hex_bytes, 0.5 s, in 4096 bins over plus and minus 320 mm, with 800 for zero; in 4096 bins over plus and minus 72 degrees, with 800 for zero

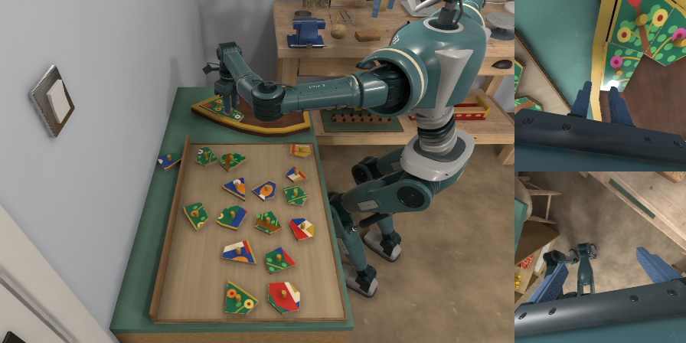R 494 512 1410, 0 100 0, 69 0 72, 110. L -93 715 1038, -1 100 1, 59 0 80, 28. Base. Camera 801, 0 71 71, 100 0 0

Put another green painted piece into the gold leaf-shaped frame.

8008008008008008000005D358B7F47F9803772BE9800800800
